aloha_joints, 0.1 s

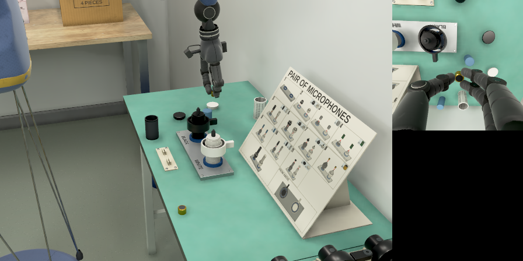R joints 97 31 -112 110 -70 -7 85, 720 -110 945, 11 0 -99, 12 99 1, 11, tips 0 -17 176, 15 16 178, -15 16 178. Torso joints 794. Base. Camera 138 -1417 1576, 32 82 -48, 93 -37 0
[1.687, 0.542, -1.946, 1.923, -1.222, -0.126, 1.481, 0.07, 0.000, -0.017, 0.176, 0.015, 0.016, 0.178, -0.015, 0.016, 0.178, 0.794, 0.000, 0.000, 0.000]

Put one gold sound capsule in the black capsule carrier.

[1.706, 0.619, -1.949, 2.035, -1.245, -0.133, 1.512, 0.00, 0.000, -0.012, 0.174, 0.015, 0.012, 0.177, -0.015, 0.012, 0.177, 0.794, 0.000, 0.000, 0.000]
